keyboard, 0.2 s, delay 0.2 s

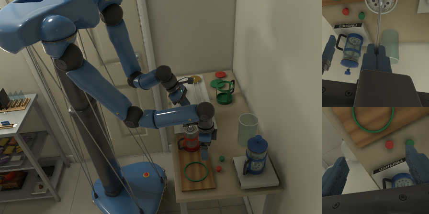R 89 943 826, 0 100 0, 27 0 96, 94. L 32 864 1019, 46 87 -15, 31 0 95, 5. Base. Camera 1136, -8 63 77, 99 12 0

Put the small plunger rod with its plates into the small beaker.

L> f7 x5
